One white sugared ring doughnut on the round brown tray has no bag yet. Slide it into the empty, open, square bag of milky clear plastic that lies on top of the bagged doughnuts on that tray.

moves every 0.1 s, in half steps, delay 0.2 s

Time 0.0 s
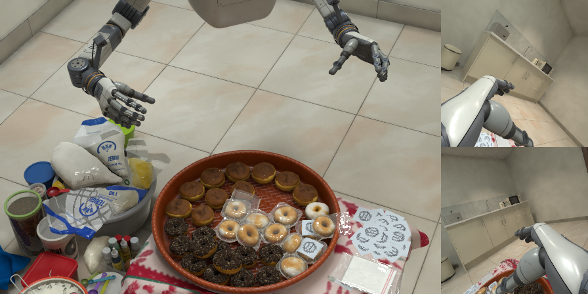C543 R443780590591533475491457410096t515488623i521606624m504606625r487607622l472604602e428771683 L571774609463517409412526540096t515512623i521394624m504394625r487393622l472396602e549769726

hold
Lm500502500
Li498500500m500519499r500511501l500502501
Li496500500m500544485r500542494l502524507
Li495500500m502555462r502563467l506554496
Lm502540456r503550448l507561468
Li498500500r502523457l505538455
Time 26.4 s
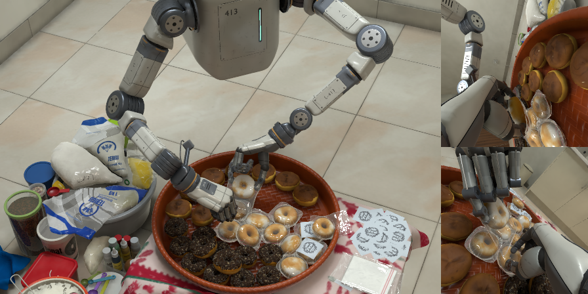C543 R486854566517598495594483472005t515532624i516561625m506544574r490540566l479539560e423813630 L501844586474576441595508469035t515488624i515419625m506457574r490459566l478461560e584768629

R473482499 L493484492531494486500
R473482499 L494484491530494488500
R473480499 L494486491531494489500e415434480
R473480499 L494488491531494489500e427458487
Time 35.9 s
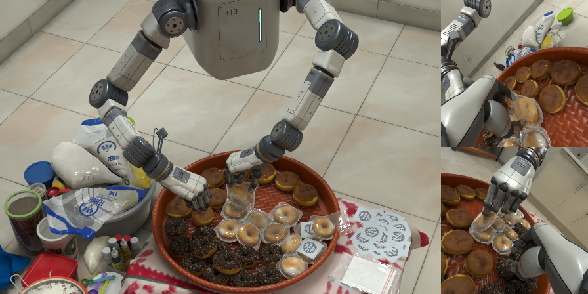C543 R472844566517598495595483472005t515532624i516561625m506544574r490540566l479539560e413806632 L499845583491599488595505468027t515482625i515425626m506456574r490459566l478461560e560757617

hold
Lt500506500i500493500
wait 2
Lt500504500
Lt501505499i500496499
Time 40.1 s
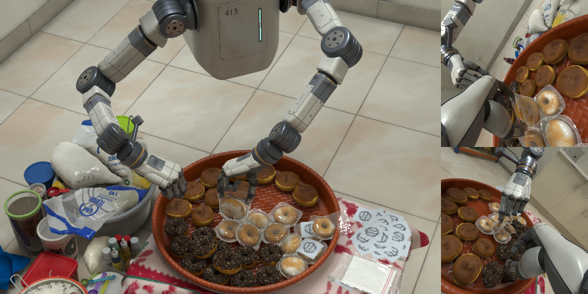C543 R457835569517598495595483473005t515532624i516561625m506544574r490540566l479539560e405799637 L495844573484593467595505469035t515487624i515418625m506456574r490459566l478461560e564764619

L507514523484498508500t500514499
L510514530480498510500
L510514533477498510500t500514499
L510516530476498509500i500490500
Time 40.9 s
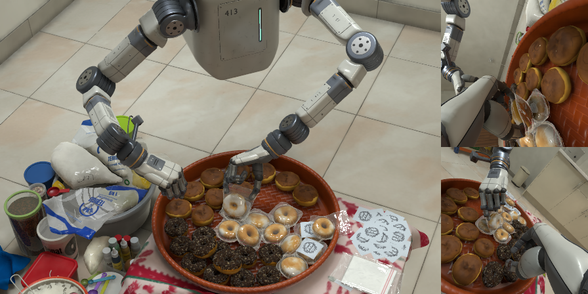C543 R457835569517598495595483473005t515532624i516561625m506544574r490540566l479539560e405799637 L498850584474577441595509469032t515487624i515422625m506456573r490459565l479461559e582776629

L505520516482500507500t500495500i500505500m500500497r500500497
L506516512486498505500m500500497l500500498
L503512510490498503500m500500497r499499498l500499498
L502508507492500501500t500499500i500502500m500500499
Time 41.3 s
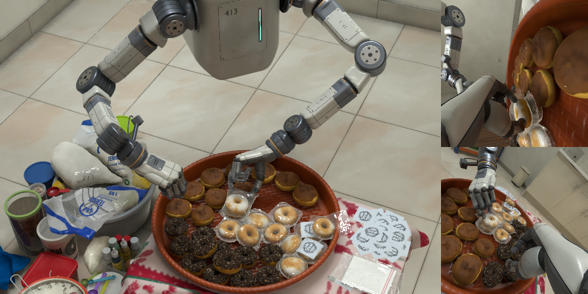C543 R457835569517598495595483473005t515532624i516561625m506544574r490540566l479539560e405799637 L499854587471567431595509469021t516479624i515430625m506456569r491460561l479461556e586788638

Lm500500501r500500501l500499500
Lm500500502l500500501
Lm500500503r500500502l500501502
Lr500500502
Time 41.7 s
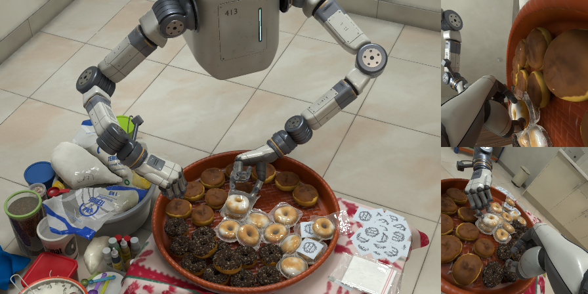C543 R457835569517598495595483473005t515532624i516561625m506544574r490540566l479539560e405799637 L499855588470564429595509468019t516478624i515432625m506457570r490459562l479460556e587791641

L500502503m500500502l500500502
L502502504i500499500m500500502r500500502
L504502508i500497500m500500502r500500502l500500502
L504500511500500497500i500496500m500500502r500500502
L506500515m500500502
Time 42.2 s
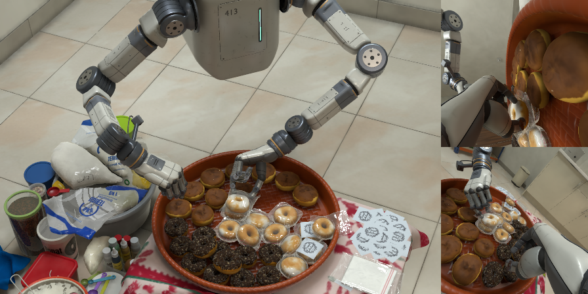C543 R457835569517598495595483473005t515532624i516561625m506544574r490540566l479539560e405799637 L500855589470564429595509468020t516478624i515430625m506457572r490459564l478460558e588791641

L507498518r500500501l501500501
L510498520
L508494519501500498500
L508494516503500500500
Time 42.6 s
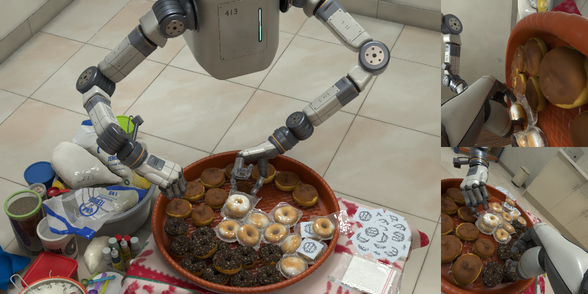C543 R457835569517598495595483473005t515532624i516561625m506544574r490540566l479539560e405799637 L501855592471564429595507469021t516478624i515428625m506457574r490459566l479461559e590789642

L507494513503500500500
L504494511503500500500
L501496506
hold
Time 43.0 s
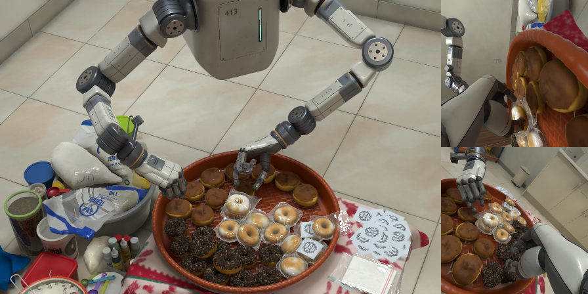C543 R457835569517598495595483473005t515532624i516561625m506544574r490540566l479539560e405799637 L503853595472566430595507469021t516478624i515428625m506457574r490459566l479461560e591786642

hold
L502490501501500498500t500505500i500496500
L502478504504500498500t500517500i500484500
L504466508507502498500i500484500
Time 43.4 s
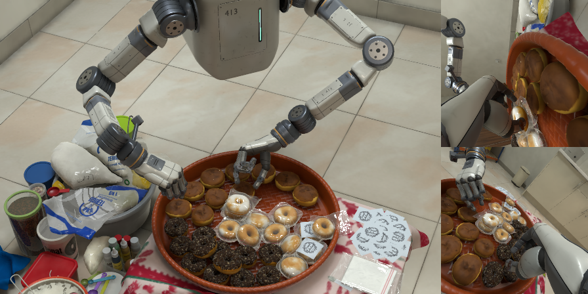C543 R457835569517598495595483473005t515532624i516561625m506544574r490540566l479539560e405799637 L503852596472566430595507469022t515479624i515427625m506457574r490459566l479461560e592784641

L509456512511502496500
L513444515515502494500
L518436519519502495500
L518438519519502495500
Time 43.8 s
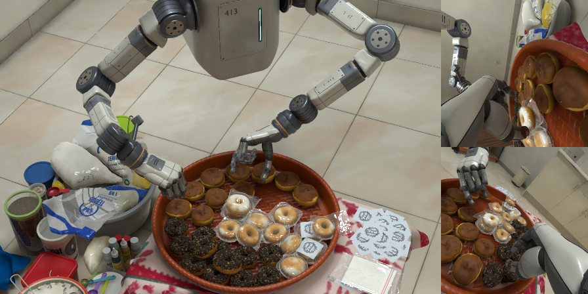C543 R457835569517598495595483473005t515532624i516561625m506544574r490540566l479539560e405799637 L505843598474572436595507468046t516495624i515411625m506457574r490459566l479461560e593769636

L518444516518502493500
L515454514516500495500
L513460513514500495500
L510470510510502497500
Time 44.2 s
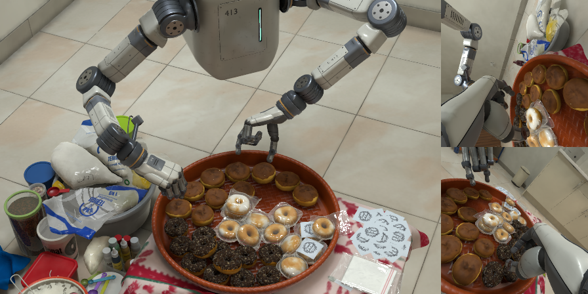C543 R457835569517598495595483473005t515532624i516561625m506544574r490540566l479539560e405799637 L509831603476581446595507469046t516495624i515411625m506457574r490459566l479461560e593751636

L505478506507502498500
L503488502
hold
hold
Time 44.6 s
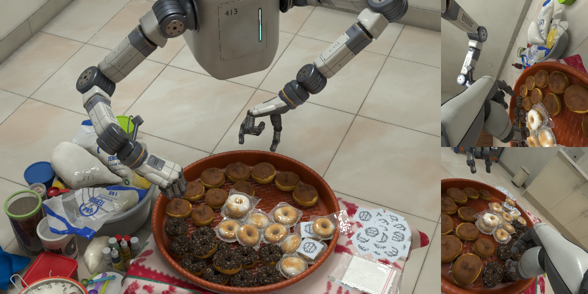C543 R457835569517598495595483473005t515532624i516561625m506544574r490540566l479539560e405799637 L511826604478584451595507468046t516495624i515411625m506457574r490459566l479461560e592744638

hold
hold
hold
hold
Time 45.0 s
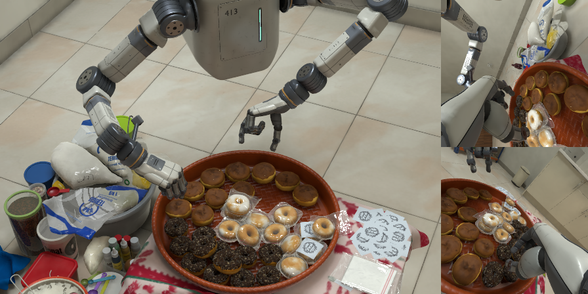C543 R457835569517598495595483473005t515532624i516561625m506544574r490540566l479539560e405799637 L511826604478584451595507468046t516495624i515411625m506457574r490459566l479461560e592744637

hold
hold
hold
hold
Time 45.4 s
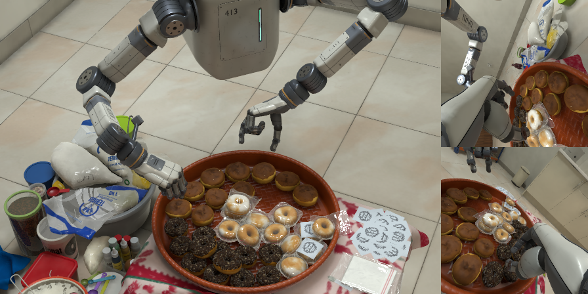C543 R457835569517598495595483473005t515532624i516561625m506544574r490540566l479539560e405799637 L511826604478584451595507468046t516495624i515411625m506457574r490459566l479461560e592744637

done
